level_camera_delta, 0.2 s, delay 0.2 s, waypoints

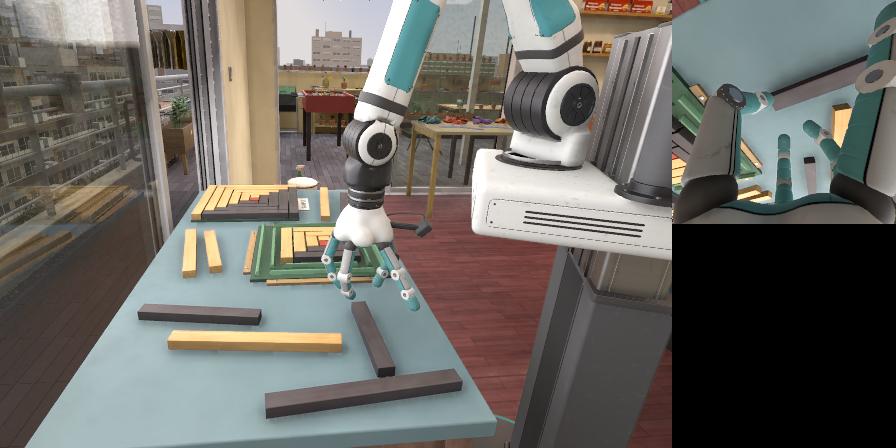R 53 356 640, -1 100 1, -92 -1 -40, 52, tips 0 -34 147, 113 -36 129, 20 27 146, -20 28 147, -109 -35 132. Base. Camera 424, 1 36 93, 100 -3 0

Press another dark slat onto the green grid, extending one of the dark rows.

R514511433499525500501t500500500i501500499m500501500r500500500l497499497 B500499500
